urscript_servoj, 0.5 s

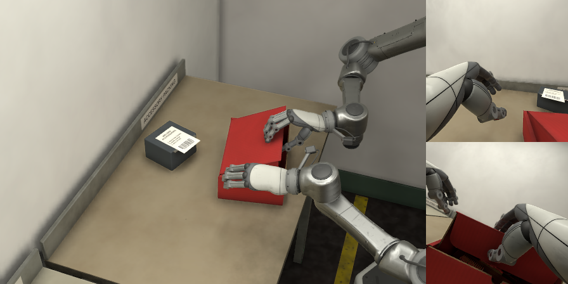R joints 44 34 -82 111 -39 -77 108, 608 2 934, 69 24 -68, 71 -2 71, 37, tips 14 23 134, 25 76 136, 7 78 135, -12 78 132. L joints 28 48 -51 107 -23 -45 119, 703 181 953, 60 -46 -66, -80 -36 -48, 40, tips 14 -23 135, 25 -79 136, 7 -79 136, -11 -79 132. Torso joints 744. Base. Camera 654 1302 1979, 8 -77 -63, -99 -11 1
servoj([0.7620, 0.5878, -1.4338, 1.9308, -0.6742, -1.3365, 1.8908]) # right
rq_move(163) # right
set_thumb([0.014, 0.023, 0.134]) # right
set_index([0.025, 0.076, 0.136]) # right
set_middle([0.007, 0.078, 0.135]) # right
set_ring([-0.012, 0.078, 0.132]) # right
servoj([0.4913, 0.8378, -0.8871, 1.8682, -0.4054, -0.7830, 2.0713]) # left
rq_move(156) # left
set_thumb([0.014, -0.023, 0.135]) # left
set_index([0.025, -0.079, 0.136]) # left
set_middle([0.007, -0.079, 0.136]) # left
set_ring([-0.011, -0.079, 0.132]) # left
set_torso([0.744])
set_base([0.000, 0.000, 0.0000])

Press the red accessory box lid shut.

servoj([0.7473, 0.5634, -1.4313, 1.9061, -0.6778, -1.3509, 1.8862]) # right
rq_move(168) # right
set_thumb([0.014, 0.022, 0.134]) # right
set_index([0.025, 0.076, 0.135]) # right
set_ring([-0.012, 0.078, 0.131]) # right
servoj([0.4924, 0.8371, -0.8874, 1.8651, -0.4041, -0.7809, 2.0714]) # left
set_thumb([0.014, -0.022, 0.135]) # left
